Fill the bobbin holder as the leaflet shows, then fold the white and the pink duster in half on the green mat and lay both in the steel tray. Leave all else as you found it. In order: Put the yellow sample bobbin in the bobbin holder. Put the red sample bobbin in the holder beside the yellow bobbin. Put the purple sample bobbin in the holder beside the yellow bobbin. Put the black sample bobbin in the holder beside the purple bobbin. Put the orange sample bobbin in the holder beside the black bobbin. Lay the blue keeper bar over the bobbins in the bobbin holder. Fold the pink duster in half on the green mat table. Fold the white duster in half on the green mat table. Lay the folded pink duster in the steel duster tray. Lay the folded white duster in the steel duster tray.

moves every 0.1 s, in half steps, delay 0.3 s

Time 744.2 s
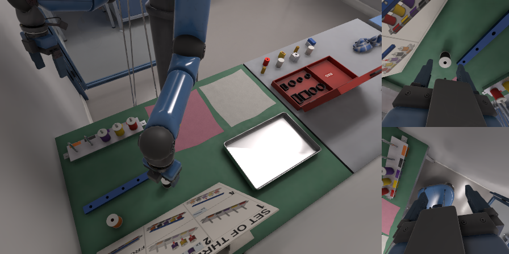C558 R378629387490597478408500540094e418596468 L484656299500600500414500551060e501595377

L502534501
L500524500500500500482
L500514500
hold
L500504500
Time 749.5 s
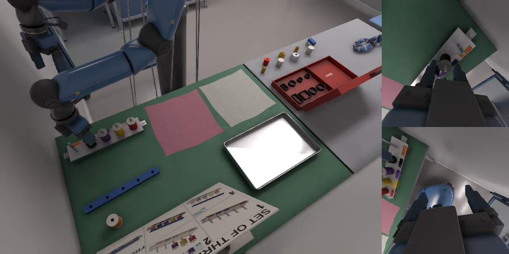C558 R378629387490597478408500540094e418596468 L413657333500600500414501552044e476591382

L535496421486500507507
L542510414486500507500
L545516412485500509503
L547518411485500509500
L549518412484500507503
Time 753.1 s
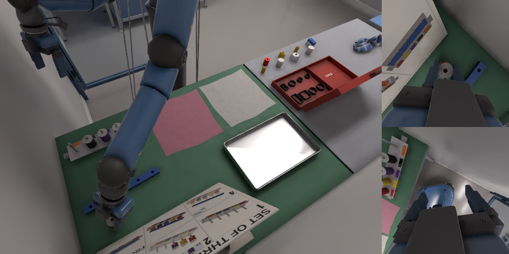C558 R378629387490597478408500540094e418596469 L446665268479591465414500551032e487584358

L443474570500508500500
L438474576500510500500
L438476578500510500500
L438474578500510500500
L438472576502512501500
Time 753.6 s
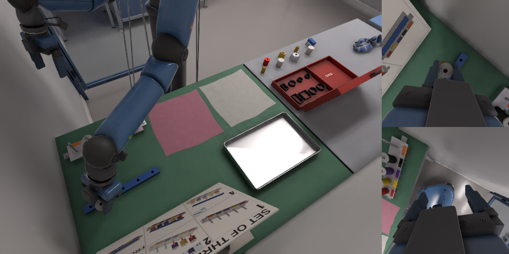C558 R378629387490597478408500540094e418596468 L438658277478591466416500555032e487590369

L438472576502512501500
L438472576500510500500
L438472576500510500500
L436472575502510501500
L439480574502510501500
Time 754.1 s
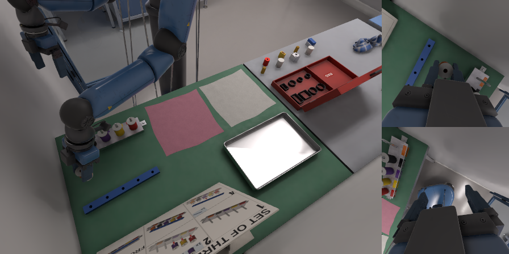C558 R378629387490597478408500540094e418596468 L419650301474591468423500564032e486594381

L445488566500510500500
L459498548
L474508531502504501500
L490508513
hold
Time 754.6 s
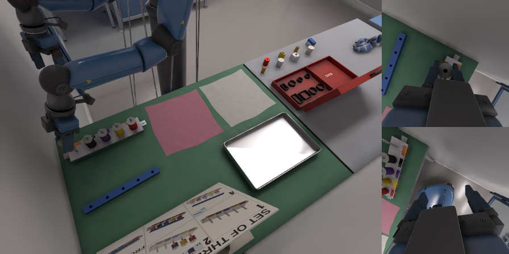C558 R378629387490597478408500540094e418596468 L403644322472591471429501571032e484595387

hold
hold
hold
L498508499
L498518499
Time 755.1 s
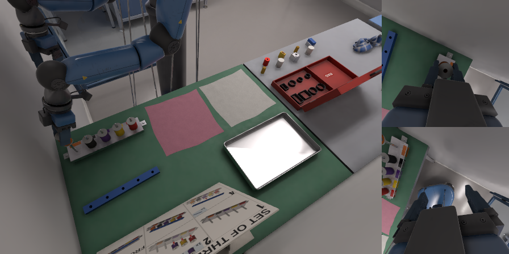C558 R378629387490597478408500540094e418596468 L400645326471591472430500572032e483595388

L500532500
L500542500
L500550500
L500552500
L500544500
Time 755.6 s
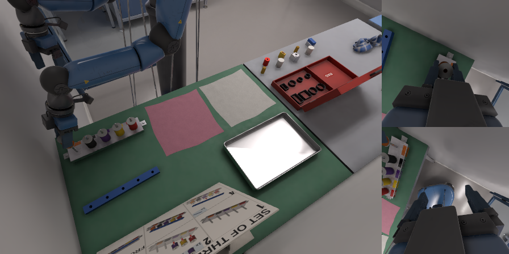C558 R378629387490597478408500540094e418596469 L399650326471591472430500572032e482595388

L500530500500500500512
L500516500
L500506500
hold
hold
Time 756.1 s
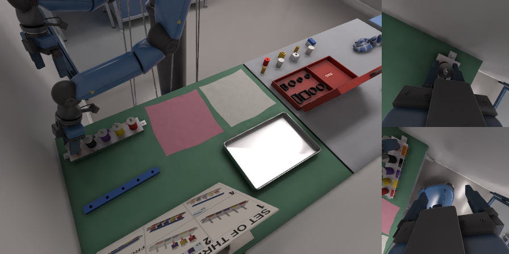C558 R378629387490597478408500540094e418596469 L399661326471591472430500572032e482594387

hold
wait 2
L500482500
L502464501
L502454501
L503450499
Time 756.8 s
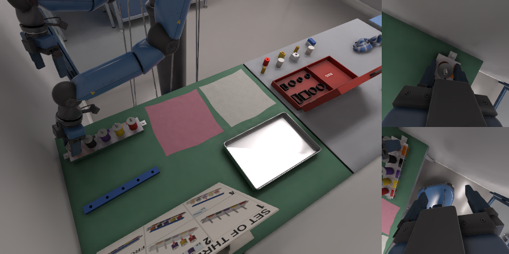C558 R378629387490597478408500540094e418596468 L399662326471591472430500572044e481594387

L514450497503502499500
L530454491506504496503
L550472477510508491500
L568494465512510486504
L576514453513510484500
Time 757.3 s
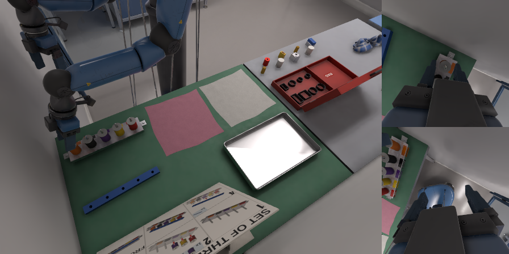C558 R378629387490597478408500540094e418596468 L400651325471591472431500572044e483595388

L576526447512510486506
L577532445511510485500
L575530444511508485500
L575528444511508485500
L577524445509508482500
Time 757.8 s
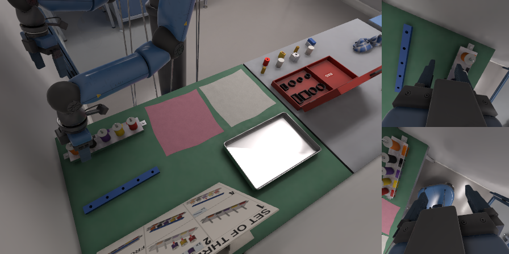C558 R378629387490597478408500540094e418596469 L419649315480597485437499578050e485594382

L575520449509508482500
L569518453508508486500
L550518467506506490500
L530518480503504493500
L515510491
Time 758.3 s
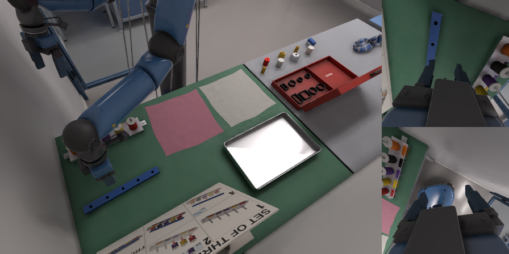C558 R378629387490597478408500540094e418596469 L440657299494600497444500583050e485590369

hold
hold
hold
L500512500
L500526500500500500497
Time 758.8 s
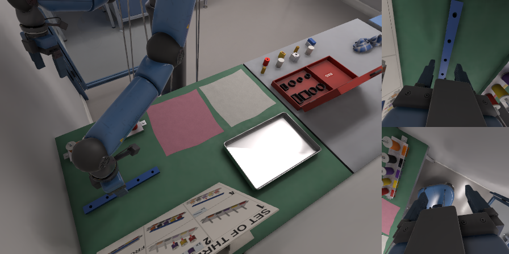C558 R378629387490597478408500540094e418596469 L448660294500600500447500585050e485587364

L500536500
L500540500
L499534502
L500524500500500500467
L500514500
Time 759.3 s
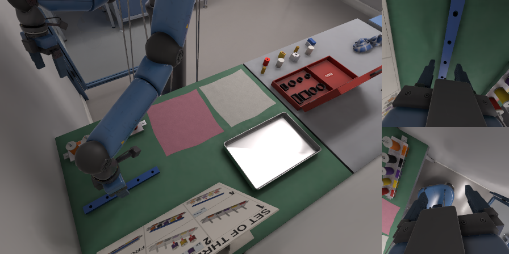C558 R378629387490597478408500540094e418596469 L448665294500600500447500585050e484586362

L500506500
hold
hold
hold
L499484502
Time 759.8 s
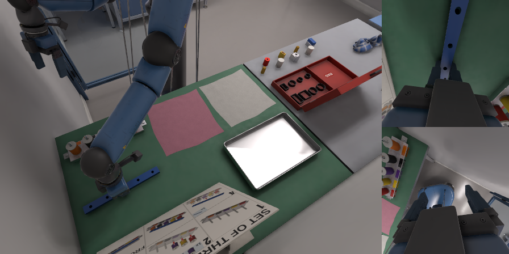C558 R378629387490597478408500540094e418596468 L448671294500600500447500585024e483584360

L498466504
L491460516
L482460534
L471462559500502500500
L461462579500504500500
